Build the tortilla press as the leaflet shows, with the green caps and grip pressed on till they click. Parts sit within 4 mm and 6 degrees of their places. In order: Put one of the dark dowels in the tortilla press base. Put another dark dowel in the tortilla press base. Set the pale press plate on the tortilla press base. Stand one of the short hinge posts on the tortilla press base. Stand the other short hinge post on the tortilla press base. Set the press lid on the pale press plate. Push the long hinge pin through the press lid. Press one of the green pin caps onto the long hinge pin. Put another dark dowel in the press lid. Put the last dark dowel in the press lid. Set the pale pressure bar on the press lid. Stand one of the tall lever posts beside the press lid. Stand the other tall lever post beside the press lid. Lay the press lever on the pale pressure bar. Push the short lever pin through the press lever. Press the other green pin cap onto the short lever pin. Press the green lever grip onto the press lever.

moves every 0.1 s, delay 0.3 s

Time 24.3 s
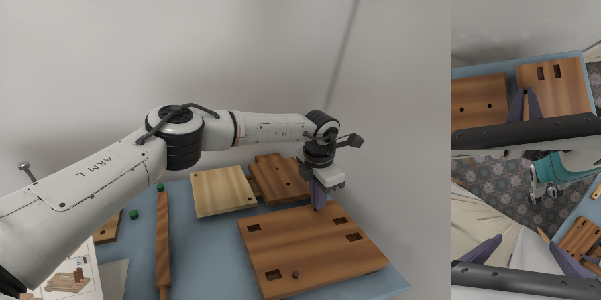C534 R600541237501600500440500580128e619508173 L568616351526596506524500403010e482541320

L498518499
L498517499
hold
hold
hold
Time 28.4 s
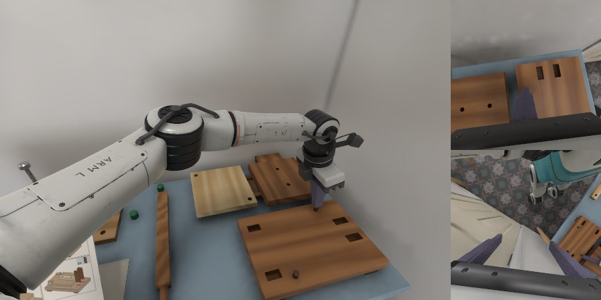C534 R600541237501600500440500580128e619508173 L568615351526597506523500403000e481541321

L499516499
L499518499
L499520499
L499523499
L499525499
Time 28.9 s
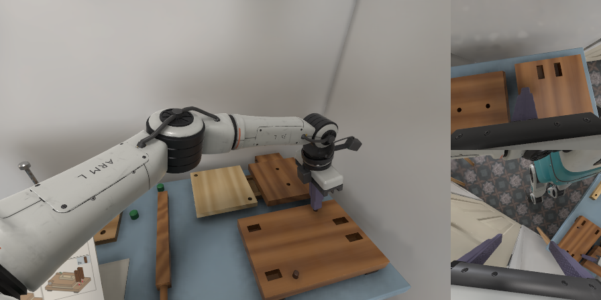C534 R600541237501600500440500580128e619508173 L568618351525597506523500403000e482542321

L499526499
hold
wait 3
R496501519e500492513 L501513500499500502500
R489501536e498482527 L502501500499500501500
R483501549e493472537 L502494500
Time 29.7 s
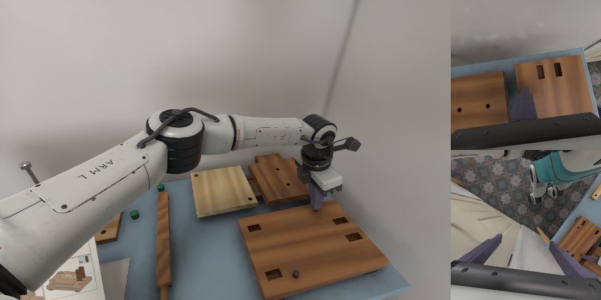C534 R600541237501600500440500580128e619508174 L568618352526596506523500403000e482543321

R478499554e488468543 L502488500
R476499555e485470547 L501480499
R476500555e483476547 L500478500
R481501546e485484539 L500485501
R486501533e488490528 L500493500
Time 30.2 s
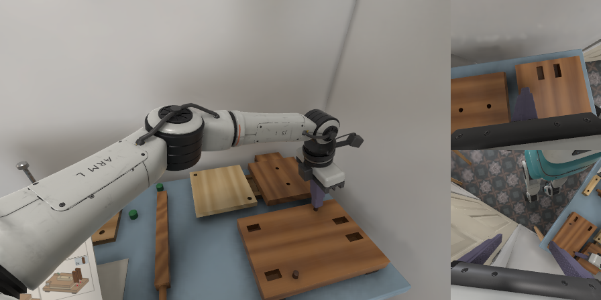C534 R593540255501600499440501580128e616497188 L568615351525597505523499403000e481540320

R492500519
R497500509
L500500500
hold
R500500500
